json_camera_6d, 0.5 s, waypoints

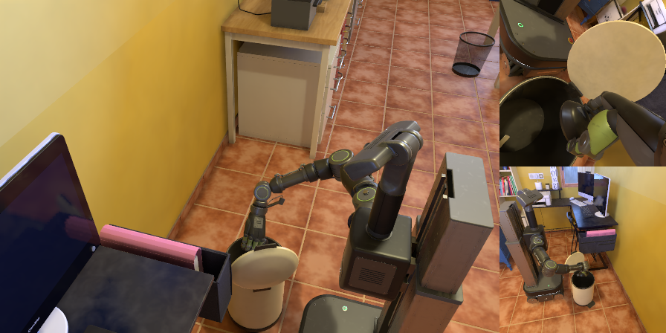R 16 290 1631, -28 64 72, 3 75 -66, 53, tips 16 16 113, 25 86 113, 6 84 115, -11 79 111, -28 78 98. Camera 1730, 0 -75 -66
{"arm": {"position": [0.016, 0.290, 1.631], "rotation": [0.961, 0.163, 0.225, 0.027, 0.752, -0.658], "gripper": 0.053, "thumb": [0.016, 0.016, 0.113], "index": [0.025, 0.086, 0.113], "middle": [0.006, 0.084, 0.115], "ring": [-0.011, 0.079, 0.111], "little": [-0.028, 0.078, 0.098]}}

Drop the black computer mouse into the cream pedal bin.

{"arm": {"position": [0.018, 0.326, 1.667], "rotation": [0.960, 0.164, 0.227, 0.026, 0.754, -0.657], "gripper": 0.058, "thumb": [0.016, 0.013, 0.114], "index": [0.025, 0.088, 0.113], "middle": [0.006, 0.086, 0.115], "ring": [-0.011, 0.082, 0.111], "little": [-0.028, 0.081, 0.098]}}
